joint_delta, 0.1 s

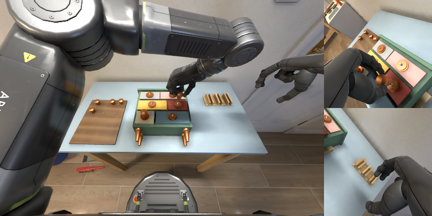R joints 147 88 -107 123 99 -81 19, 381 -345 230, 0 0 -100, 94 33 0, 55, tips 15 12 125, 24 81 125, 6 82 125, -10 40 66, -22 39 59. L joints 125 -12 -102 76 105 -114 152, 429 -70 173, 0 1 -100, -32 -95 -1, 20, tips 16 -28 124, 24 -63 125, 6 -62 125, -10 -43 56, -22 -42 51. Torso joints 212. Base. Head 0 46. Camera 132 -3 470, 60 0 -80, 0 -100 0

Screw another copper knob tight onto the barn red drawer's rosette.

R500500500500500500500501t500499500i500500500m500500500r500500500l500501500 L470506507514480501516485t501487497i499507498m500507498r499500500l501501501 B500500500
